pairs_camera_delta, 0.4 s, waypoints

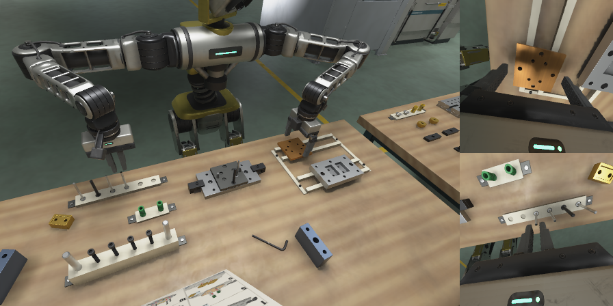R -309 37 666, -8 71 70, -91 23 -33, 14. L 248 -38 890, -8 71 70, 39 66 -63, 110. Base. Camera 627, 8 -71 -70

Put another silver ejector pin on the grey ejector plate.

R: position x=-3 y=+25 z=+24 | base forward=+0 left=+0 turn_left=+0.0
